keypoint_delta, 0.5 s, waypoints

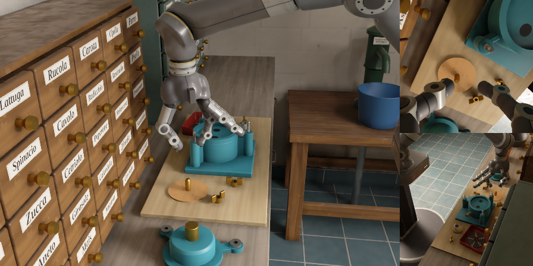R -37 477 965, 4 100 1, 95 -5 30, 34, tips 0 -30 176, 30 125 157, 0 27 178, -30 123 159. Camera 1453, -1 43 90, 100 2 0

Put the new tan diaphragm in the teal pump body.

R495557461494499500503499500t500500500i500500501m500500500r500503497
